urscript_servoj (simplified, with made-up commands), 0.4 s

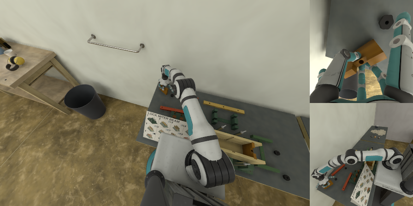R joints -26 80 44 0 57 -122, 703 317 70, 0 0 -100, -85 53 0, 13, tips 0 -15 146, 107 -35 135, 7 13 146, -7 12 145, -106 -35 135. Torso joints 820. Base. Camera 8 209 949, 48 14 -86, 29 -96 0
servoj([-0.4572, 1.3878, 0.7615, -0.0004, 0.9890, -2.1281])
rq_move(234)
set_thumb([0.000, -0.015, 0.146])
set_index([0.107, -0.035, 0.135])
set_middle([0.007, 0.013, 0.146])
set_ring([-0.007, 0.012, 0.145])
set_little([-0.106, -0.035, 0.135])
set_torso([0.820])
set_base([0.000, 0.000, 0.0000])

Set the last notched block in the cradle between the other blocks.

servoj([-0.4455, 1.2338, 0.9489, -0.0008, 0.9566, -2.1222])
rq_move(255)
set_thumb([0.000, 0.014, 0.124])
set_index([0.099, -0.032, 0.141])
set_middle([-0.005, -0.011, 0.129])
set_ring([0.005, -0.010, 0.129])
set_little([-0.100, -0.033, 0.140])
set_base([0.000, 0.000, 0.0001])
